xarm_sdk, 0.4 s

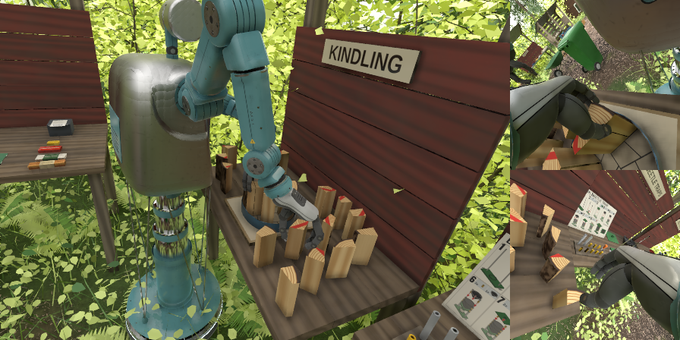R 139 -592 1034, 0 0 -100, 62 -78 0, 45, tips 15 17 124, 22 77 126, 4 77 126. L 254 -198 947, 0 -1 -100, 75 67 0, 51, tips 16 -14 124, 21 -78 126, 3 -81 126. Base. Camera -267 -964 1487, 51 73 -46, 84 -54 8
right.set_servo_cartesian([139.3, -591.6, 1033.8, -179.9, -0.1, 38.4])
right.set_gripper_position(403)
right.move_thumb(15.1, 16.5, 124.5)
right.move_index(21.6, 76.9, 125.6)
right.move_middle(4.3, 77.1, 125.5)
left.set_servo_cartesian([254.0, -198.2, 947.2, -179.7, 0.4, 131.8])
left.set_gripper_position(449)
left.move_thumb(16.0, -13.7, 124.4)
left.move_index(21.3, -77.8, 125.5)
left.move_middle(3.4, -81.1, 125.7)
base.move(0.0, 0.0, 0.0)

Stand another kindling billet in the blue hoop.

right.set_servo_cartesian([139.4, -591.4, 1034.0, -179.9, -0.1, 38.4])
right.move_thumb(15.2, 16.3, 124.5)
right.move_middle(4.4, 77.2, 125.6)
left.set_servo_cartesian([254.2, -198.3, 969.7, -179.7, 0.3, 131.8])
left.set_gripper_position(536)
left.move_thumb(16.1, -7.6, 124.4)
left.move_index(21.4, -85.9, 125.5)
left.move_middle(3.6, -87.6, 125.7)
